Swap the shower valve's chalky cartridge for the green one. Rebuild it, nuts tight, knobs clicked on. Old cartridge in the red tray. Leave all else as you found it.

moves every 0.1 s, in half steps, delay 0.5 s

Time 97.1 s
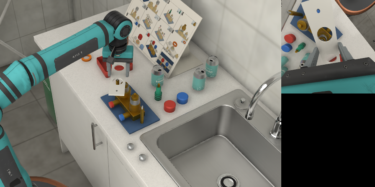C545 R481797577500600499402500520057

R429546564502610501500
R432552562502610501500
R436562558502612501500
R442570552500614500500
R452580543500612500500
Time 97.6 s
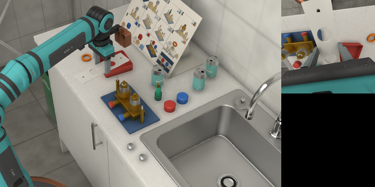C545 R465804593500600499450501587057

R466586530500606500500
R479580518502588499500
R489562506501554502500
R496540501501524502500
R499524498
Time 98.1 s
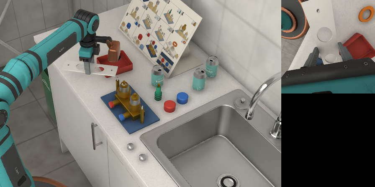C545 R451818605500600500533500594057

R499516499
hold
R499502499501500499515
hold
R497498497500500500500
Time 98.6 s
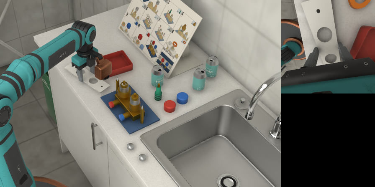C545 R449832608499600500568500573057

hold
hold
hold
R499488499
R502474496500504500500
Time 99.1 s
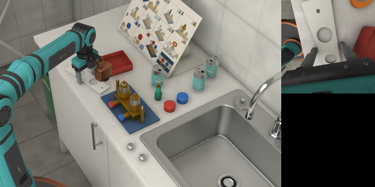C545 R449833608500600500568500573072

R513442485500528500500
R529412470500554500500
R552394450500580500500
R570396433500590500492
R587406422500596500500
R594416415500596500500
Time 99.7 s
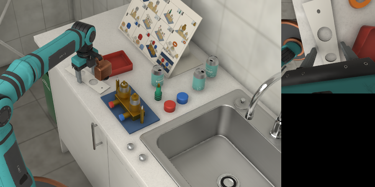C545 R449829607500600500571500570072

R600426409498596499500
R602436405498596500500
R601450405498592498500
R596464410500586498500
R576492429497570499500
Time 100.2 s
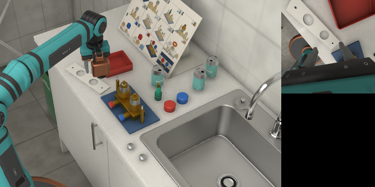C545 R465808594500600501599500512064

R554510450497554499500
R528518473497530499500
hold
hold
hold
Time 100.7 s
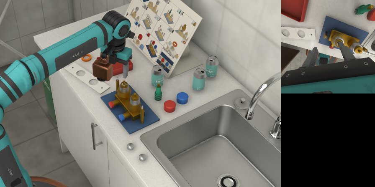C545 R486798575500600501585501447064

R497508500
R499518498
R499534498
R499546498
R499556498
R497558500
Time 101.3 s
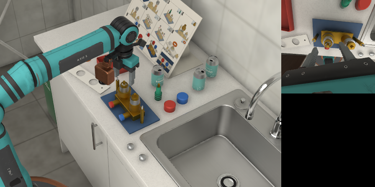C545 R490800571500600500577500436064

R499550498
R497538500
R499524498
R499516498
hold
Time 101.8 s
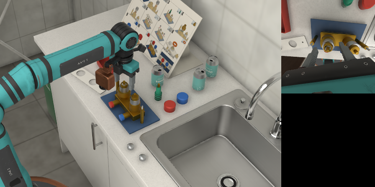C545 R490810571500600500577500436064

hold
hold
R497498500502500499477
hold
hold
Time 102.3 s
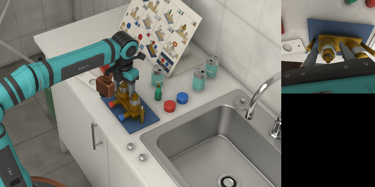C545 R490817571500600500577500436064

hold
hold
hold
R497498497500454500500
R497498497500408500500
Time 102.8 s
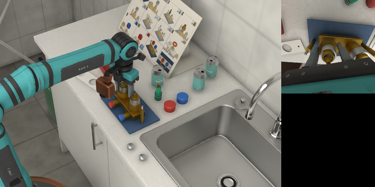C545 R490818572500600500577500436053

R498498497500370500500
R498498496500364500500
R499498496500364500500
R500498498500364500500
R500498498500362500500
R499498497500362500500
R499498497498362499500
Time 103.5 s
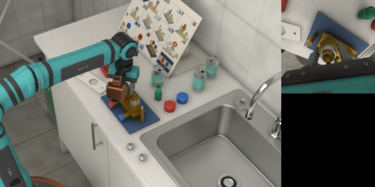C545 R490817572500600500600500495053

R500498497499364499500
R501498497499364498500
R501498497500364500500
R502498498500362498500
R502498498500362498500
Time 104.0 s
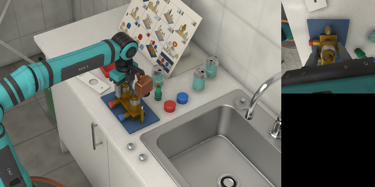C545 R489817572500600500554500584053

R501498498501362498500
R500498500501362498500
R500498500501362498500
R500498500502362499500
R500498500502364499500
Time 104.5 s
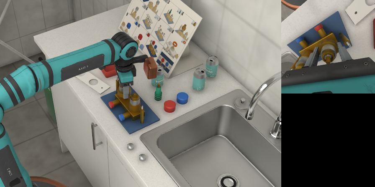C545 R489817571500600500454500589053

R500498500502364499500
R500498500500364500500
R500498500500362500500
R500498500500362500500
R498498499500362500500
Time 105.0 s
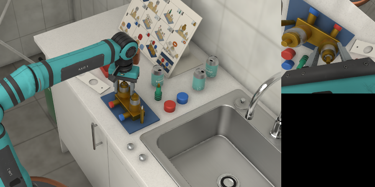C545 R490817571500600500400500505053

R497498500500364500500
R497498499500364500500
R497498499500364500500
R498498498500372500500
R498498498500410500500
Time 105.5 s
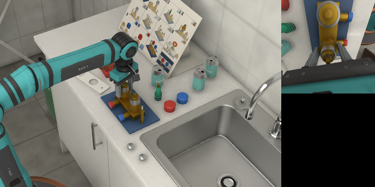C545 R490817571500600500446500416053

R498498499500454500510
R498498499500488500508
hold
hold
R499498497500508500500
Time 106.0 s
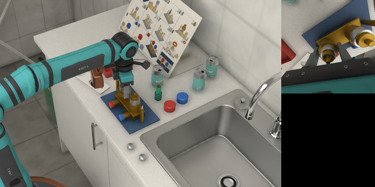C545 R490817572500600500540500408053

R499498497500548500500
R498498499500592500500
R498496499500626500500
R498496500500634500500
R498498498500636500500
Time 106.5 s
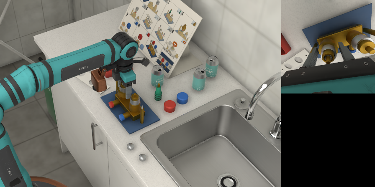C545 R490817572500600500544500410061

R498498498500636500500
R497498499500638500500
R499498498502636499500
R499498499501636499500
R498498496501636498500
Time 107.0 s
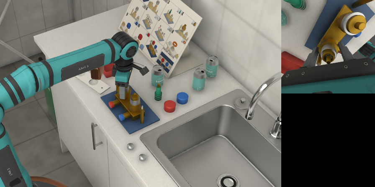C545 R490817572500600500462500408061

R497496497500636500500
R498498498500636500500
R498498500502636500500
R498498501502636499500
R497498499500636500500
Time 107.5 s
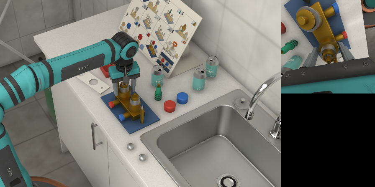C545 R490817572500600500401500487061

R499498498500636500500
R498498499498638499500
R498496499498638499500
R497496497500636500500
R498498498500628500500
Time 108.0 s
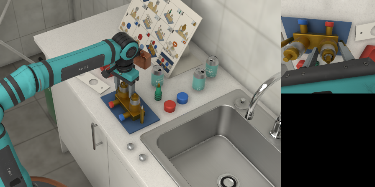C545 R490817572500600501439499580061

R498498498500590500500
hold
hold
R499498498500500500460
R499498498500498500460
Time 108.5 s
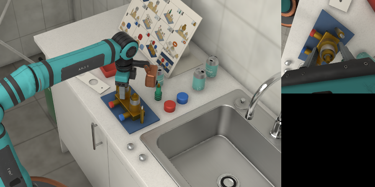C545 R490817571500600501538500592061

R499498498500500500460
R499498498500500500490
R499498498500500500490
R499498498500500500490
hold
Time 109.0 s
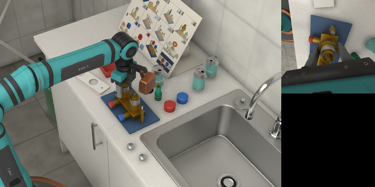C545 R490817571500600500555500583053

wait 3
R499498498499454498500
R499498498499406498500
R499498498502370499500
R499498498500364500500
R500498498500364500500
R500498498500364500500
R498498499500364500500
R498498499500364500500
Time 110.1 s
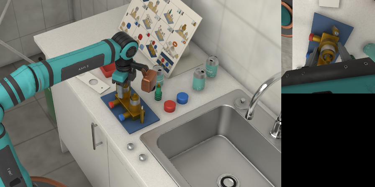C545 R490817571500600500525500597053

R498498499500364500500
R499498498500364500500
R499498498500364500500
R499498498500362500500
R500498498500362500500
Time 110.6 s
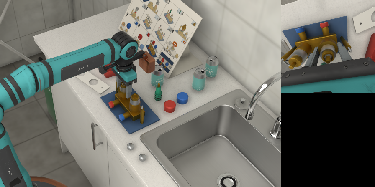C545 R490817571500600500429500570053

R500498498500364500500
R499498497500364500500
R498498499500364500500
R499498499500364500500
R499498498500364500500
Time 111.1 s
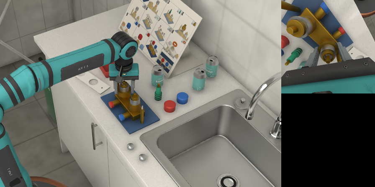C545 R490817572500600500404500473053

R499498498500364500500
R500498498500370500500
R500498498500410500500
R501498498500454500510
R500498500500488500508
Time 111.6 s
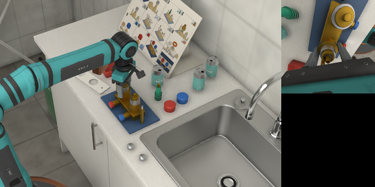C545 R490817571500600500475500403053

hold
hold
R496498498500510500500
R497498496500548500500
R499498497500592500500
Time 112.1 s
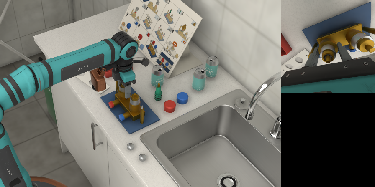C545 R490817571500600500545500411063

R499498497500624500500
R498498500500636500500
R498498500500636500500
R498496498500636500500
R499496498500636500500
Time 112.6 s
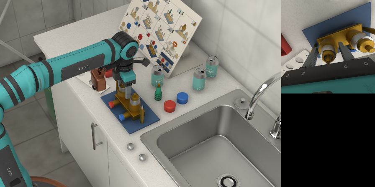C545 R490817571500600500531500405061

R498498497502638499500
R499498499501638499500
R498498499501636498500
R498496499500636500500
R498498500500636500500
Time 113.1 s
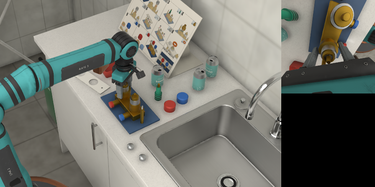C545 R490817572500600500435500424061

R498498498500636500500
R498498499500636500500
R497498499500636500500
R497498500499636498500
R498498499500636497500
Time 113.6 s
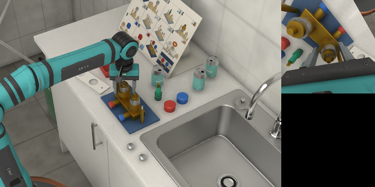C545 R490817572500600500402500519061

R499498497501636498500
R499498498500636500500
R498498498500628500500
R498498500500590500500
R497496499500546500500
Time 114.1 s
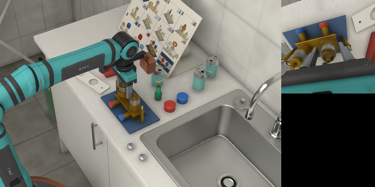C545 R490817572500600500467500594061

hold
R499498498500500500460
R499498498500498500460
R499498498500498500460
R499498498500500500490
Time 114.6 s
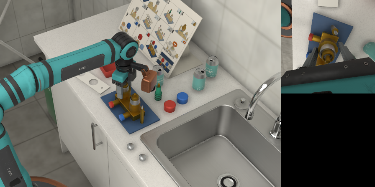C545 R490817572500600501554499584061

R499498498500500500490
R499498498500500500490
hold
hold
hold
hold
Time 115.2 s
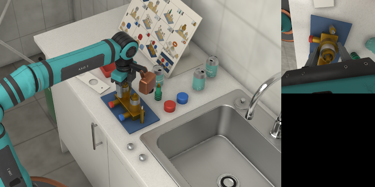C545 R490817571500600500556500583053

R499498498500454500500
R499498498500406500500
R499498498499370498500
R497498499499364498500
R498498498500364498500
R498498498500364498500
R499498498501364498500
R498498499501364498500
R498498499501364498500
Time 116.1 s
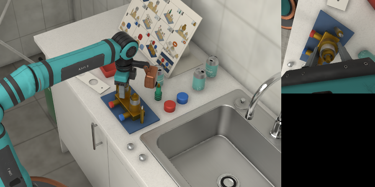C545 R490817571500600500505500600053

R499498498502364499500
R499498498502362499500
R499498498502362499500
R500498498500364500500
R500498498500364500500
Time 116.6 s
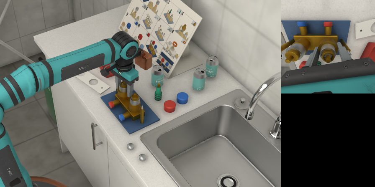C545 R490817572500600500416500554053

R499498497500364500500
R499498497500364500500
R500498497500364500500
R501498497500364500500
R499498498500364500500
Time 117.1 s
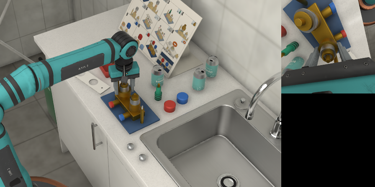C545 R490817572500600500411500454053

R500498498500372500500
R500498498500410500500
R501498498500454500510
R500498500500488500508
hold
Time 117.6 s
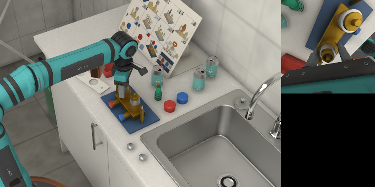C545 R489817571500600500496500400053

hold
R497498496500508500500
R499498497500548500500
R499498497500592500500
R498498499500626500500
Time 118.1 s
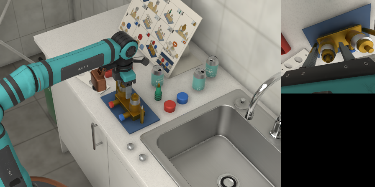C545 R490817572500600500545500411061

R498498500502634500500
R498498498502636500500
R498498498502636500500
R497498499500636500500
R497498499500636500500
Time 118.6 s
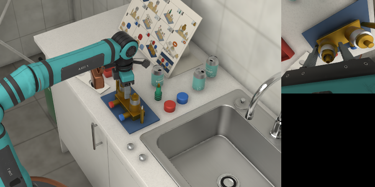C545 R490817571500600500512500401061

R499496499500636500500
R498496499501638498500
R499498497501638498500
R498498498500636498500
R498498498500636500500
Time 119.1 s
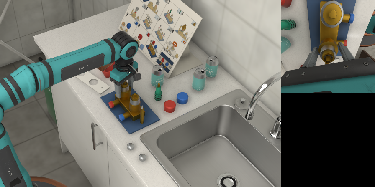C545 R490817572500600500421500439061

R498498499500636500500
R497498499502636499500
R499498498502636499500
R498496499501636498500
R498498499500636500500
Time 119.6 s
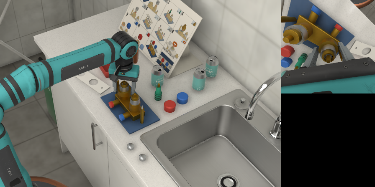C545 R490817571500600500408500539061

R498498500500636500500
R498498498500636500500
R498498498500636500500
R497498499498636501500
R497498499498636501500
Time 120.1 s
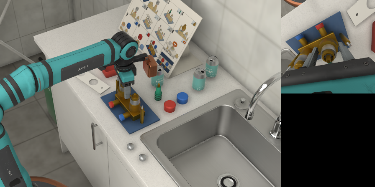C545 R490817571500600501488499599061

R499498499499636501500
R498496499500636500500
R499496497500636500500
R500498500500636500500
R500498498500630500500
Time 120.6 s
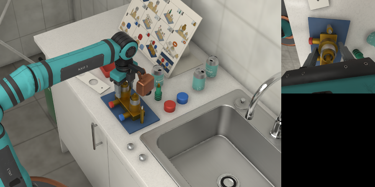C545 R490817571500600500580500561061

R499498498500590500500
R497498499500546500500
hold
R499498498501500502460
R499498498501498502460
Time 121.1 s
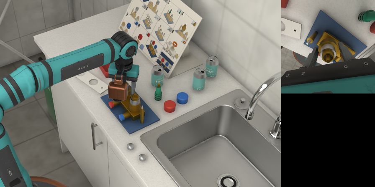C545 R490817571500600500592500461061

R499498498500498500460
R499498498500500500490
R499498498500500500490
R499498498500500500490
hold
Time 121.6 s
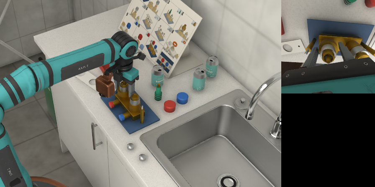C545 R490817572500600500577500436053

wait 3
R499496498500454500500
R499496498500406500500
R499496498500370500500
R499496498500364500500
R500496498500364500500
R500496498500364500500
R500496498500364500500
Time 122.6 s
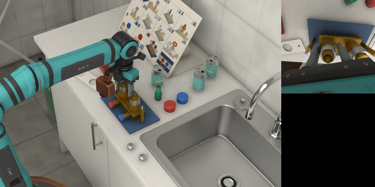C545 R490817572500600500585500447053

R499496497500364500500
R499496497500364500500
R500496497500364500500
R501496497500364500500
R499496498500364500500
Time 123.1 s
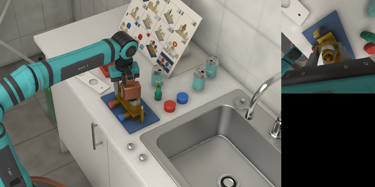C545 R490817572500600500589500546053

R500496498500364500500
R500496498500362500500
R501496498500362500500
R500496500500364500500
R500496500500364500500
